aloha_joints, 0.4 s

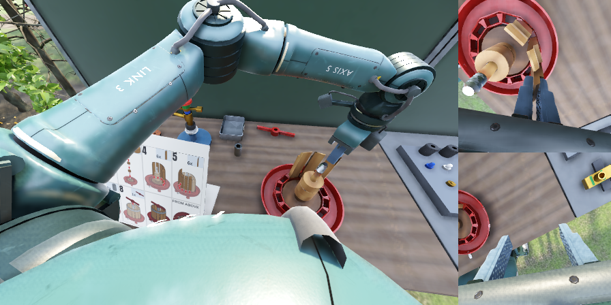R joints 136 93 -108 127 -83 102 34, 338 -391 311, 27 0 -96, 0 -100 0, 66. L joints 103 -11 -104 66 -72 80 -47, 447 -126 196, 1 1 -100, 86 -51 1, 7. Torso joints 393. Base. Head 22 50. Camera 101 28 535, 59 24 -77, 37 -93 0
[1.795, -0.187, -1.823, 1.158, -1.259, 1.400, -0.818, 0.06, 2.380, 1.630, -1.879, 2.210, -1.456, 1.774, 0.599, 0.60, 0.393, 0.000, 0.000, 0.000, 0.379, 0.880]

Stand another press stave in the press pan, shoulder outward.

[1.778, -0.189, -1.835, 1.161, -1.270, 1.383, -0.814, 0.00, 2.380, 1.631, -1.879, 2.211, -1.456, 1.774, 0.599, 0.60, 0.393, 0.000, 0.000, 0.000, 0.378, 0.878]
